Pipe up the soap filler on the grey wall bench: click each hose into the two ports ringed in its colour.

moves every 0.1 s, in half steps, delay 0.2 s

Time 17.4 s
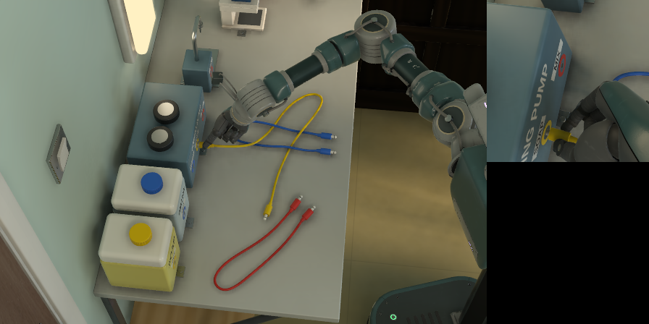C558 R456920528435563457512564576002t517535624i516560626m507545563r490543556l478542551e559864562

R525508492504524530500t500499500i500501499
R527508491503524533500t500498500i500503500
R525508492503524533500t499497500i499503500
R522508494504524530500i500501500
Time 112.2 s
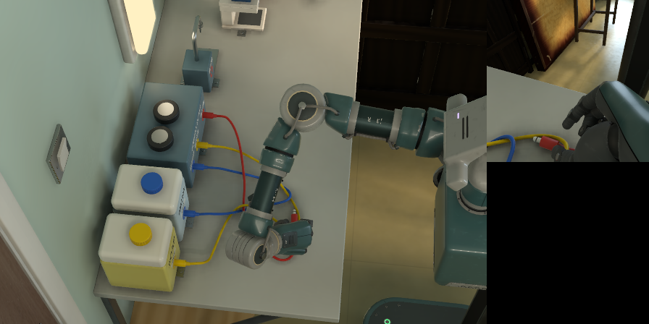C558 R508921472500577564600500500011t515529624i516566625m506543574r490540566l479539559e514846501

R498526501500492500500t500507498i500493498m500500499r500500499l500500499
R493516497500492500500t499497501i499502501m500500501r500500501l500500501
R490508495500490500500t500503499i500496499r500500499l501500500
R492508495500490500500t501510497i502490497m500500497r500500497l500500498
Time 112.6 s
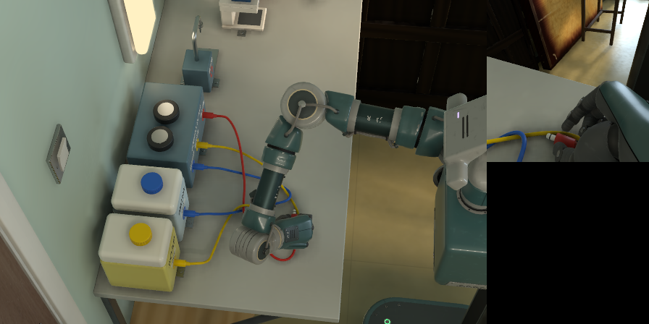C558 R508927477498577564600499504005t515532623i515562624m506543573r490540566l479539559e514849503

R492512495501492502500t500497501i500503501m500500501r500500501l500500501
R495514496501494502500r500500501l500500501
R496512498t499491503i498508503
Rt499494502
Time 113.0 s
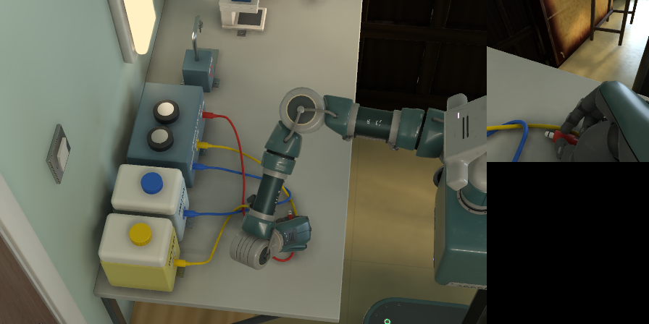C558 R506929477494576564599500510000t516537622i517558624m506543572r490540564l479539558e514850501

R500508500i498505501
Rt500497500
Rt500499500i498505501
Ri497505501
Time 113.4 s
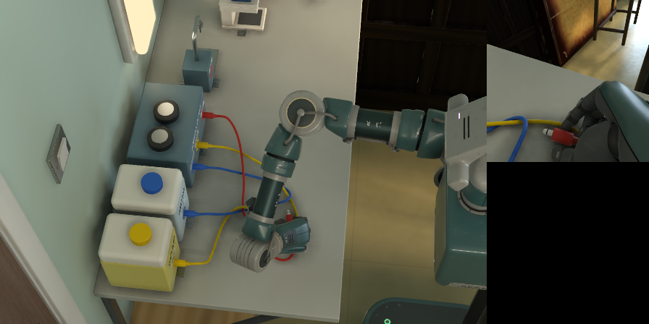C558 R505930476493576565599499512010t515528625i516563626m506543574r490540566l479539560e513851500

R501506497t500507499i499497500
R501502495t500508499i500495500
R502500492
Rt500505500i500493500
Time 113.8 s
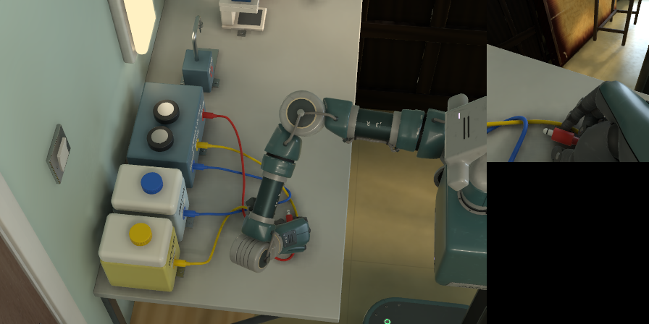C558 R505930476493576565599499512009t515529625i516563626m506543574r490540566l479539560e513851500

R501498495t500502499i500494498
Rt500509497i501488496m500500498r500500498l500500498
Rt502516495i503483494m500500497r500500497l501500497
Rt502518495i503483494m500500497
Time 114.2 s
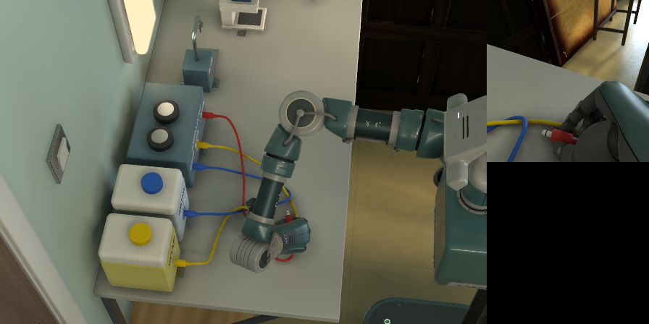C558 R505929476493576564599499512003t515533625i516560627m506543574r490540566l479539560e513851499

Rm500500497r500500497l501501497
Rm500500497r500500497
R502496499t502520493i503480492m500500497l500500498
R500478507t503528489i505473488m500500497r500500497l500500498
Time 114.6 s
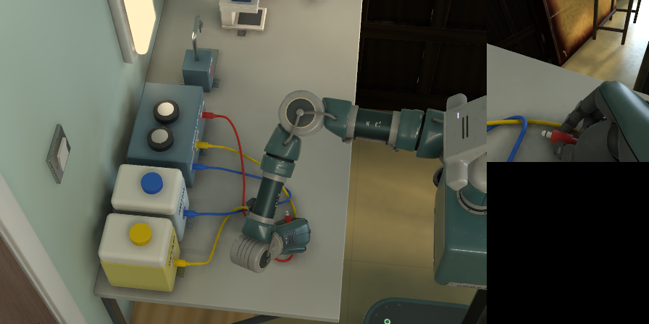C558 R505929476493576564599500512002t515534625i516558626m506544571r490540563l479539556e513850500

R498456520500498500500t503529488i505472487m500500497l500500498
R496440544498492504500m500500497r500501497l500501498
R495438566497486507500m500500497l500501498
R494446583496478512500
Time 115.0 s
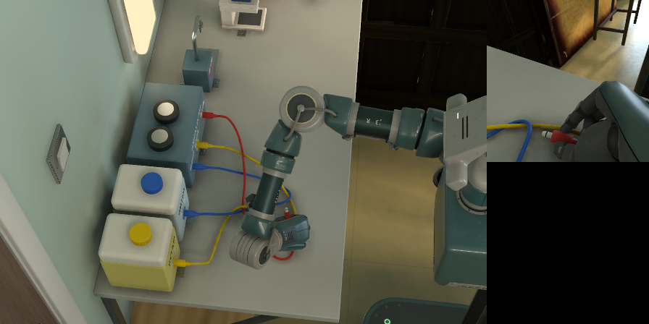C558 R505925477492576564599500512001t514534625i516558626m506544568r490540559l479540554e514847502

R493460590495470515500m500501497r500501499l500501499e546444580
R494472595491466517500e556450585
R494482595491464517500e564458588
R492490596490462518500r499501499e573472591
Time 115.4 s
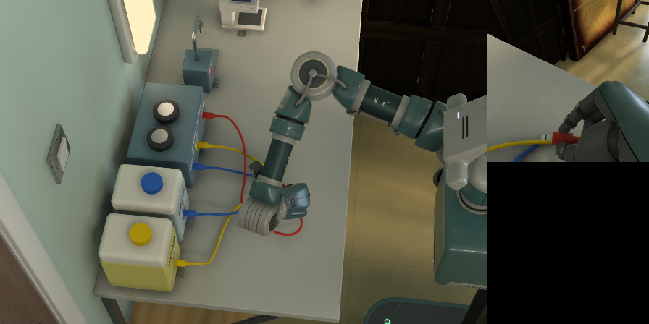C558 R503915493478577559596508526001t511535624i517558626m506544564r490541557l478541552e521836516

R491494594490460518500e583480592
R491496594487460517500
R493500593486460515500e618520604
R491502594485462514500e637554609
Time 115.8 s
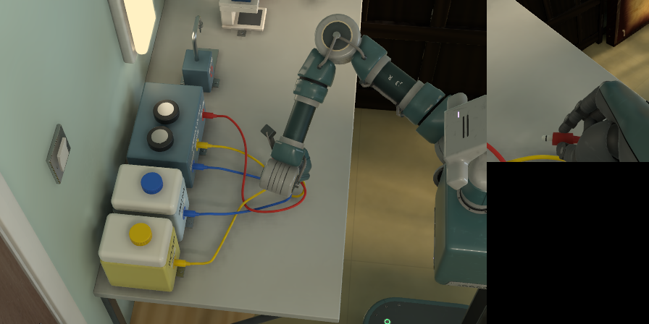C558 R500913512455577544585522549001t511535624i517557626m507545563r490542556l478542551e536829534

R492504596484462512500e653576600
R489502598484460512500e659574579
R489502598484460512500
R487504599484462512500
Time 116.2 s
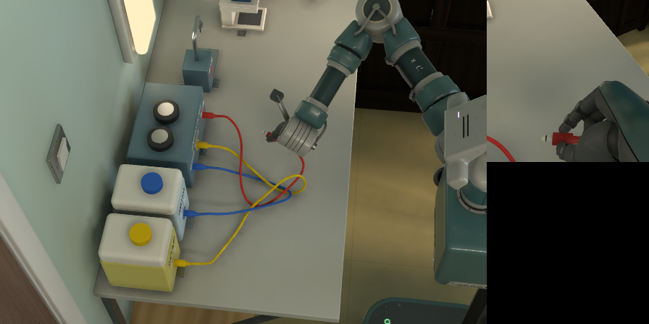C558 R497913530439576521566535566001t511535624i517557626m507545563r490542556l478542551e562837555

R484506598483462510500
R480508598481462507500
R478508599481462507500
R472510601483464506500
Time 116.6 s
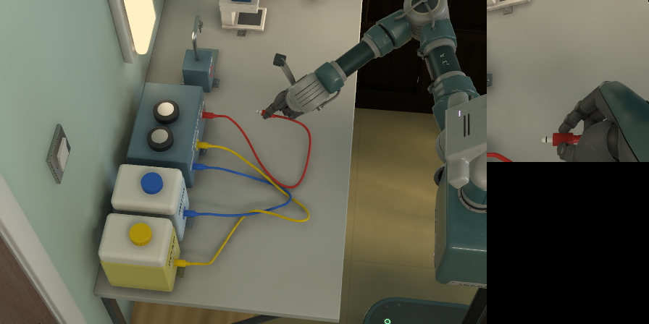C558 R494914549431572494544548576001t510535624i517557626m507545563r490542556l478542551e588847562

R466510599483466506500
R454512595485470502500t510528488i504473487r500501499
R446512588489476502500
R439510569494486501500
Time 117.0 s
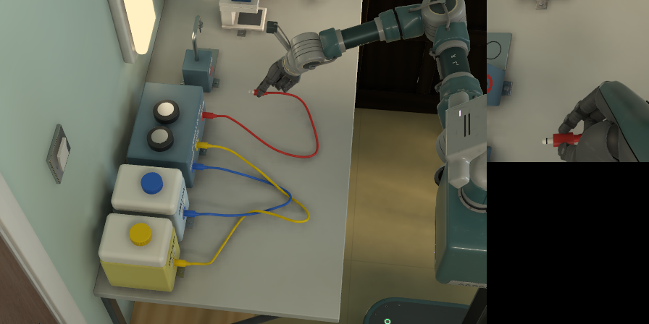C558 R488916568434568468523559577001t509535624i518557626m507545563r490542556l478542551e596849563

R441510549498494501500e416492488
R448508526e426494486
R460506515
R479502503
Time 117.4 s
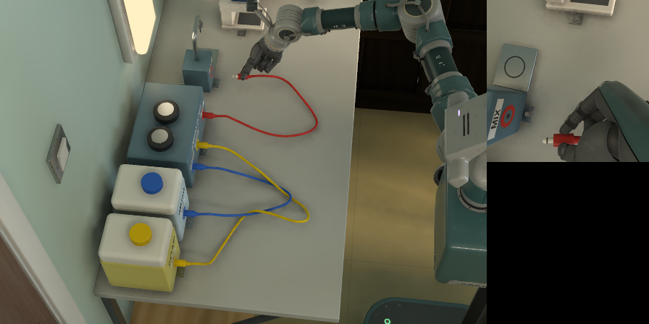C558 R477919583438565456514564575001t509535624i516557626m507545563r490543556l478542551e581848562

R493500500
hold
hold
hold
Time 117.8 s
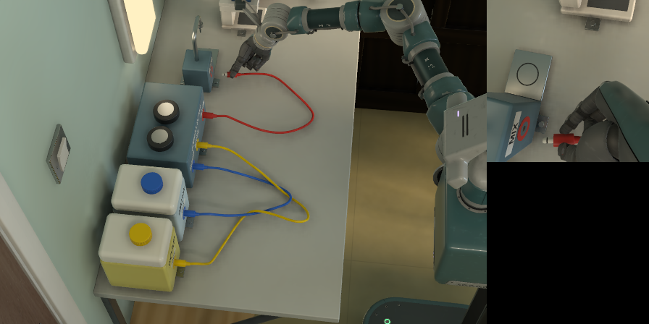C558 R471920585438565456514564576001t509535624i516557626m507545563r490543556l478542551e574847560

R502498496
hold
R504496495
hold
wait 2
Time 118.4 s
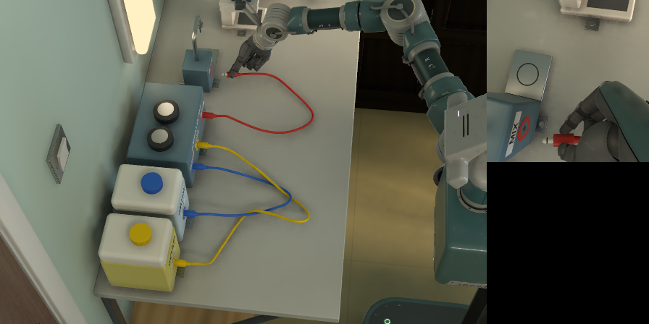C558 R471920585438565456514564576001t509535624i516557626m507545563r490543556l478542551e574847560

R500498496509506499500
R496498493519512496500
R492496491525518495500e486496497
R492494491525518495500
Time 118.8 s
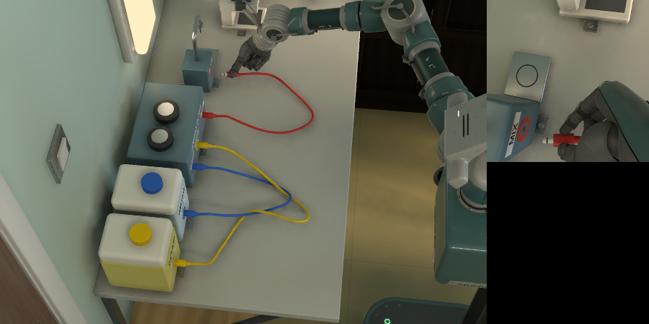C558 R471920585437567460516561578001t509535624i516557626m507545563r490543556l478542551e574847560

R493498492523518496500t511529488
R491496493523518496500e480504493
R491498493525518495500
R491498493525520495500
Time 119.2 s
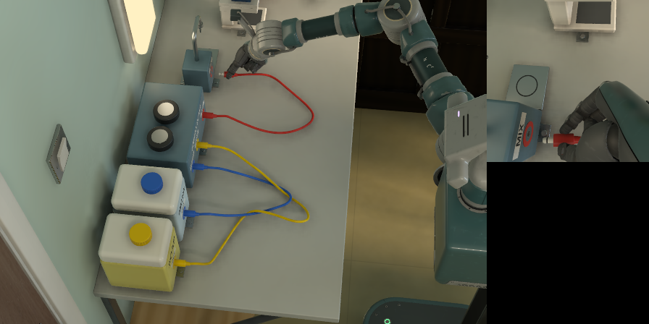C558 R469920585436574480528547584001t509534624i516557626m507545563r490543556l478542551e572845559

R491496493525518495500
R493496492523518496500
R497498495
R500498496506504499500
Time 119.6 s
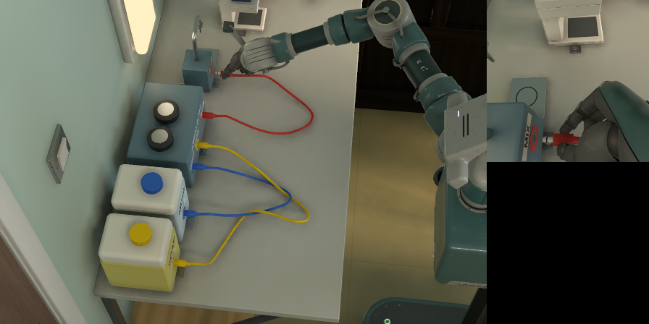C558 R467920585438578501540531586001t510534624i516557626m507545563r490543556l478542551e566846557

hold
hold
R502498499
R497498499
R491498501
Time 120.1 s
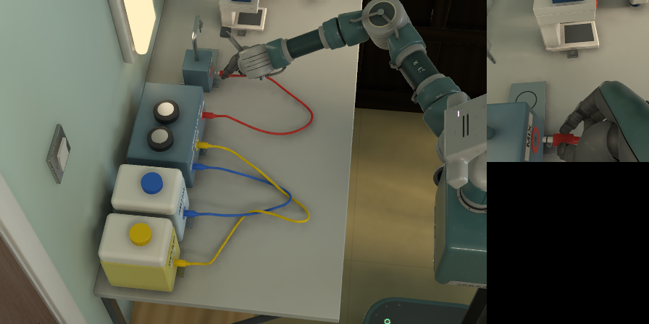C558 R467920585438579506543527586001t510534624i516557626m507545563r490543556l478542551e563845556

R487496501
R487494501501496497500
R489494502499492494500
R490494503499490491500
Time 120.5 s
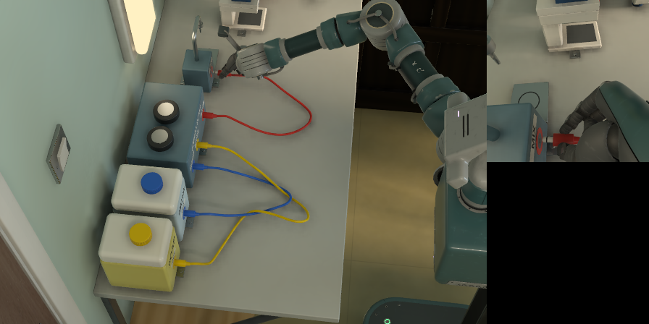C558 R465920585438579506543527586001t510534624i516557626m507545563r490543556l478542551e561846555

R492496502499490494500
R493498500500494496500
hold
hold
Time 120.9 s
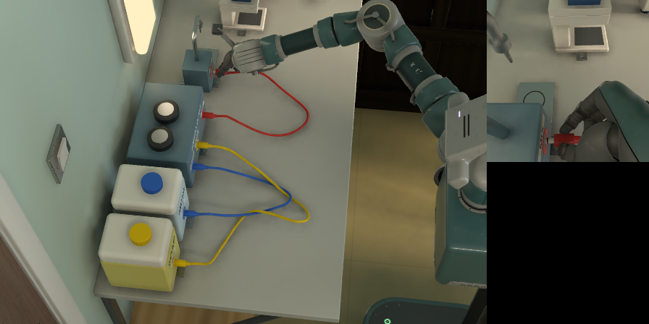C558 R463919586442582502539525589001t509535624i516557626m507545563r490543556l478542551e560845555

hold
R500496496t513535483i507467482
R499494494t513537482i507466481
R493494492i507465480
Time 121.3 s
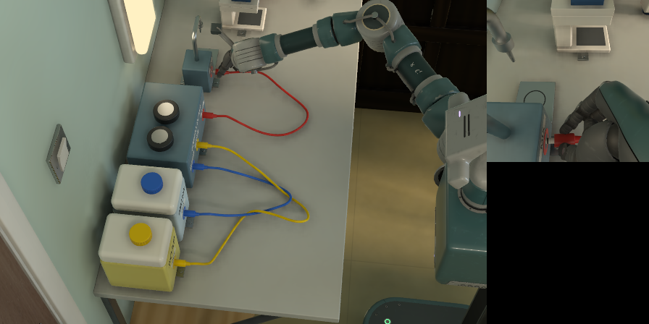C558 R463919586443582502539525589001t508535624i516557626m507545563r490543556l478542551e559845554

R487494489i507465480
R483492487
R482492485
R483494487
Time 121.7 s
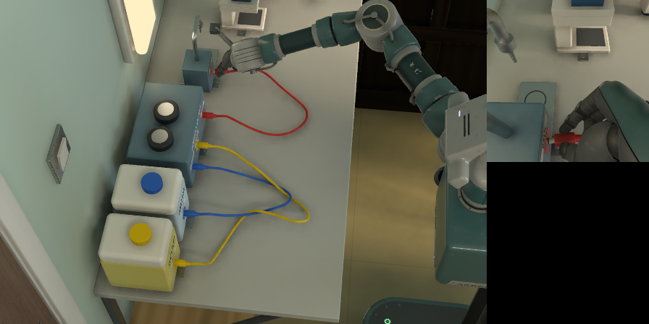C558 R463919586443582502539525589000t508536623i517557626m507545563r490543556l478542551e559845554

hold
hold
hold
Rt514535483
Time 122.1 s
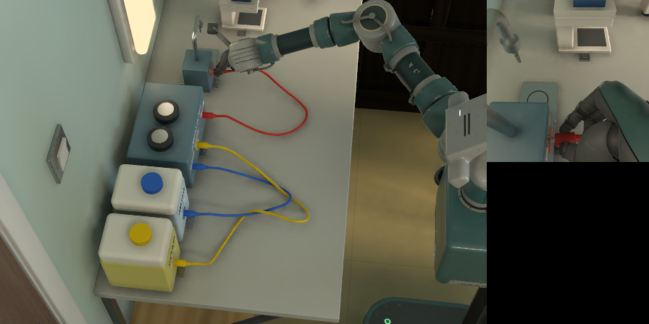C558 R462918586444583503540524588000t508537623i516558626m507545563r490543556l478542551e557845553

hold
R495498491t508518494i503480492
R501498497500500500500t499500500i500499500
R509500499500500507500t500499500i500501500
R516504500502496520500t500499500
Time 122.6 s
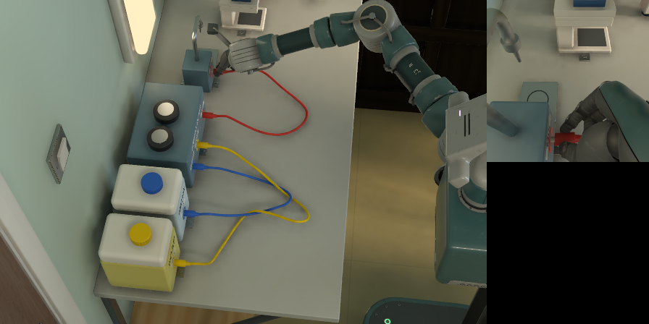C558 R462918585443582502540524589001t508536624i516559626m507545563r490543556l478542551e557845553

R525510499502492531500t501498499i500500499
R528510497503490536500t500497499i500501499
R527510495503490536500t503494500i500506499m500499504r500499504l500499502
R525510495503490536500t505495501i499505500l501497503
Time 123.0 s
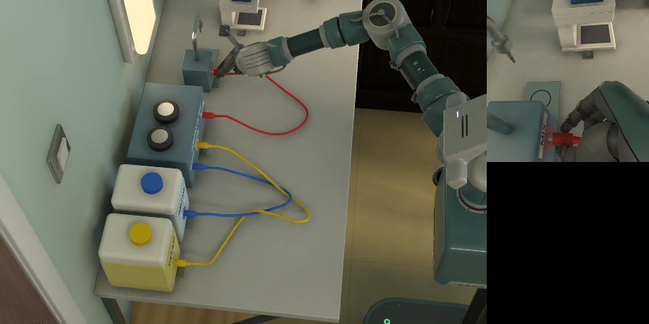C558 R463919585432574501533529590004t508533624i516561626m507545563r490543556l478542551e564846556

R523510496503490536500t506497501i499503500m500499508r500498507l501498505
R524510497503488536500t504500501r500499506l500499503
R520508498503490528500t502501500i500499500r500500505l500500502
Rm500500502r500500504l500500502
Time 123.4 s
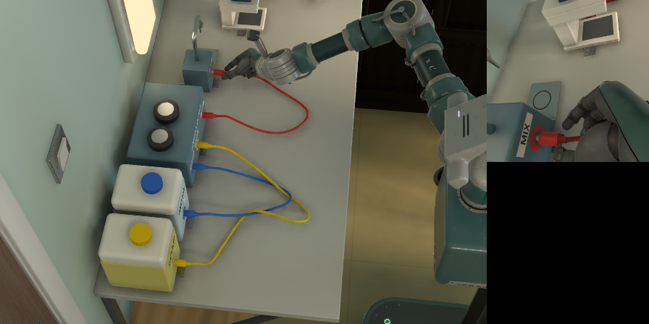C558 R468921585417555497519533592011t513528624i515566626m507543569r490541561l479539555e576850561

Rm500500502r500500505
Rm500500502r500499504l501500502
Rm500500502l501500502
hold
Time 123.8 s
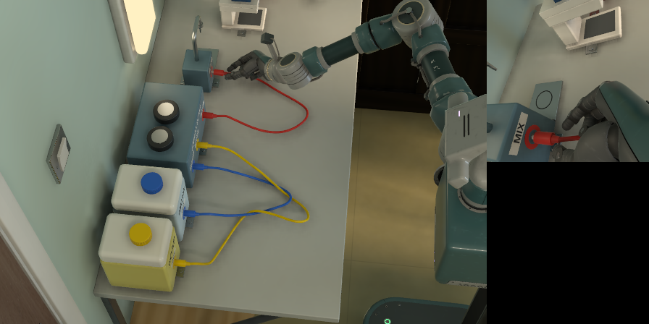C558 R469922585412547495513534593010t515529624i515565626m507543572r490541567l478539558e582853562

Rl500500501
hold
R499496498r500499499
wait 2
R502498499r500500499
hold
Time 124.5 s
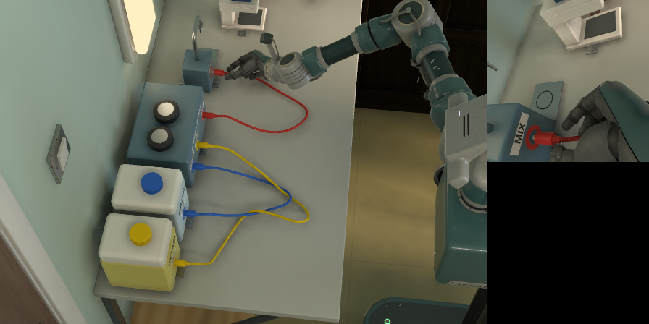C558 R469921585412547495513534593009t515529624i515565626m507543574r490539568l479539560e581853562

Rt500502500i500496500r500501498
R501500495498500501500t500504500i500494500
Ri500494500
R501500495t501504500i501495500
Rt500504500
R501498497
